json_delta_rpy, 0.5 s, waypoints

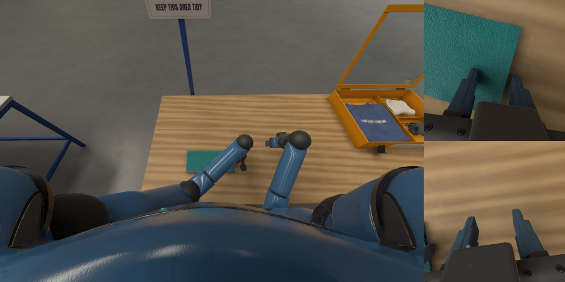R 460 -322 131, 44 1 -90, 2 -100 0, 50. L 403 -114 20, 0 14 -99, 1 -99 -14, 46. Base. Head 0 60. Camera 97 0 788, 50 0 -87, 0 -100 0

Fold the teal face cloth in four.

{"right": {"position": {"x": -0.3, "y": -0.1, "z": -0.7}, "rotation": {"roll": -0.1, "pitch": 0.0, "yaw": 0.4}}, "left": {"position": {"x": 0.0, "y": 0.0, "z": -4.0}, "grip": 0.45}, "head": {"pan": 0.1, "tilt": -0.1}}
